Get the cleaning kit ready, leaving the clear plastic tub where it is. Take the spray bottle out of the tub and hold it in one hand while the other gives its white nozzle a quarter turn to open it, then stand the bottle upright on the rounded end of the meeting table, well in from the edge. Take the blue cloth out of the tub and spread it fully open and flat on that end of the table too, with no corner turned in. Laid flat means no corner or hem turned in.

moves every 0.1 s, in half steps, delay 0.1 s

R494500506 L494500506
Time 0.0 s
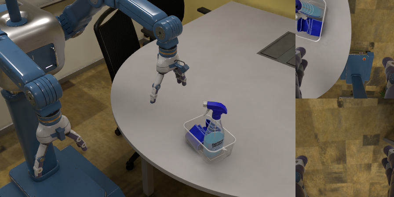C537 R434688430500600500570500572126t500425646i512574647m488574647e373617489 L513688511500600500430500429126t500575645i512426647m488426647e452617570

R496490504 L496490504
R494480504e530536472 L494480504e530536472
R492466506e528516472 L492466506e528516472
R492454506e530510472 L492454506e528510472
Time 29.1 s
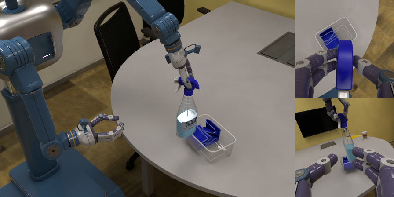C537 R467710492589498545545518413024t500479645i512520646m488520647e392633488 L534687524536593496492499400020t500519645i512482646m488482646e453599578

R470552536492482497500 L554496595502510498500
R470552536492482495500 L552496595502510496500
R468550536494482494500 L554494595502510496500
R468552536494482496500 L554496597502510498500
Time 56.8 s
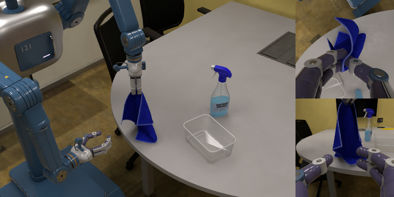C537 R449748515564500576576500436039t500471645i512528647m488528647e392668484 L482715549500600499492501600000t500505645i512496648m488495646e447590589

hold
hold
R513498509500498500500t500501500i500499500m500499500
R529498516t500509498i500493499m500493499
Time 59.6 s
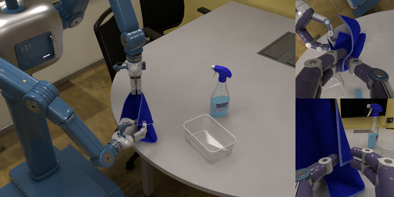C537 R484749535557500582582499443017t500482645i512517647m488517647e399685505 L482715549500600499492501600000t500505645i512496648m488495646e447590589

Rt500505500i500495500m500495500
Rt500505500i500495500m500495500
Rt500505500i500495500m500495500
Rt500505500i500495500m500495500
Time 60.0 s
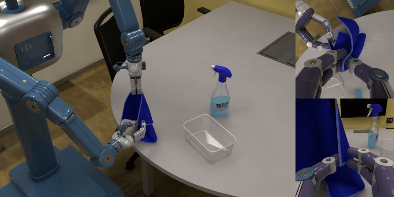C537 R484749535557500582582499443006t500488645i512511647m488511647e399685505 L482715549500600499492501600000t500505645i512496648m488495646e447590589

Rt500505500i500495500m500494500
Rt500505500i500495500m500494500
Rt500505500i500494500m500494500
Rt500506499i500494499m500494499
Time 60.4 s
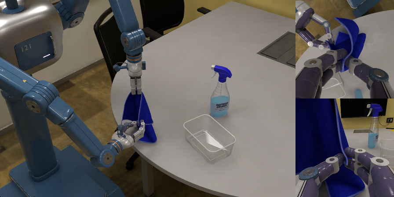C537 R484749535557500582582499443000t500492646i512507647m488506648e399685505 L482715549500600499492501600000t500505645i512496648m488495646e447590589

Rt500505498i500496498m500495498
Rt500518490i500485493m500484492
Rt500529481i500476487m500475486
Rt500534476i500472483m500471482
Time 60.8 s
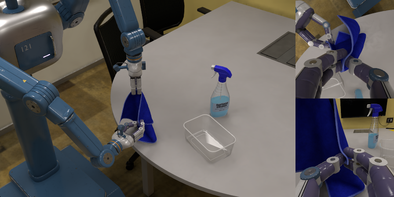C537 R484749535557500582582499443000t500494646i512505647m488505648e399685505 L482715549500600499492501600000t500505645i512496648m488495646e447590589

hold
hold
Rm500474484
hold
hold
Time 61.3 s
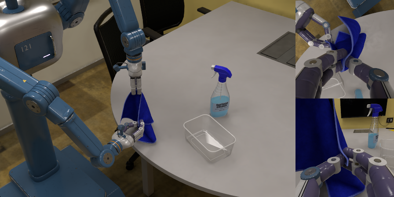C537 R484749535557500582582499443000t500495645i512504647m488502647e399685505 L482715549500600499492501600000t500505645i512496648m488495646e447590589

hold
hold
hold
hold
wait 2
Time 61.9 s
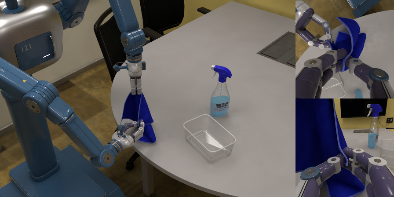C537 R484749535557500582582499443000t500496645i512504647m488502647e399685505 L482715549500600499492501600000t500505645i512496648m488495646e447590589

hold
hold
hold
hold
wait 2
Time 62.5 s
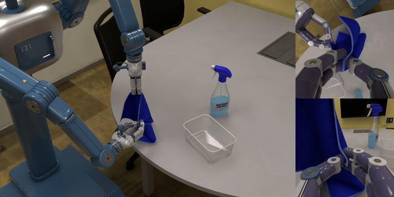C537 R484749535557500582582499443000t500496645i512504647m488502647e399685505 L482715549500600499492501600000t500505645i512496648m488495646e447590589

hold
R482480495498500502500 L498494498496500502500
R475470480496498502500 L497488490492500506500
R466456462492494505500 L497482480487500511500
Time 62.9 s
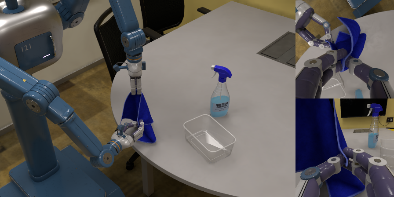C537 R483748534557501582582500443000t500496645i512504647m488502647e399683504 L482715548499600498492502600000t500505645i512496648m488495646e448590589

R455444449490492507500 L496478472481500517500
R450438443488490507500 L496476466479500519500
R448436437489490509500 L496476464477500519500
R450436437487490509500 L494478464477500519500
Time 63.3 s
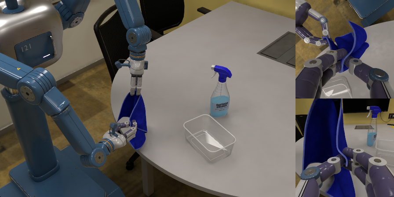C537 R476738522553509584584499446000t500496645i512504647m488502647e401664496 L481711541487598486491513599000t500505645i512496648m488495646e451591593

R452432437485490509500 L490480463477500521500
R454432437481490509500 L485480459477500521500
R456434439479492511500 L483482459477500519500
R456430437477492512500 L481484457475500520500
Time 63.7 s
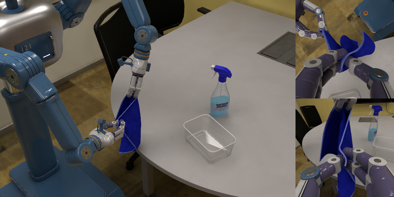C537 R466725507547523585587499452000t500496645i512504647m488502647e396644489 L479707531472591470488527595000t500505645i512496648m488495646e455593595

R454428437475494514500 L475486454475498522500
R454428441473494514500 L471488450477500521500
R454428443471494514500 L465490448477502519500
R452428443469496514500 L460492444477502521500
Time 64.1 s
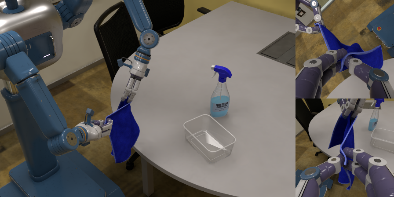C537 R456710493541543580589498455000t500496645i512504647m488502647e387625487 L474704520459580456483541590000t500505645i512496648m488495646e457596590

R453430447467498514500 L456494443479502521500
R453430451465498514500 L452496441479502521500
R453434455465496512500 L450498443481502521500
R457440461465496512500 L450500445481504521500
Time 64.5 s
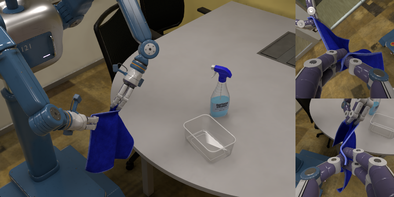C537 R446696480535565567590497457000t500496645i512504647m488502647e376607489 L465702506447565446477551583000t500504645i512496648m488495646e455601579

R462448466465496514500 L451502449483504519500
R464456474467496516500 L453502455485502517500
R469458478467496516500 L455502457485500515500
R471462482469496514500 L455502461485500515500
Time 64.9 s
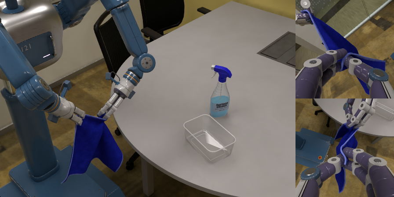C537 R438686472526584548591495460000t500496645i512504647m488502647e368595496 L455701493437550440472557577000t500504645i512496648m488495647e452607567

R471464484467496516500 L454502463485500515500
R473466486467494516500 L454502463485500513500
R475468488469494516500 L456502465487500513500
R475470488469496516500 L458502467489500515500
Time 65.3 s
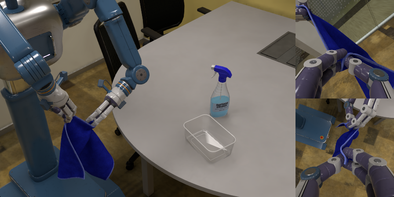C537 R432679467514595526593496464000t500496645i512504647m488502647e366589506 L446701484433536435467563570000t500504645i512496648m488495647e447613558

R477472489471496516500 L460502468489500513500
R482478493479496511500 L465504478491500511500t500468477
R486482497484496507500 L473504486494500506500
R490488501492498505500 L484504495498500504500
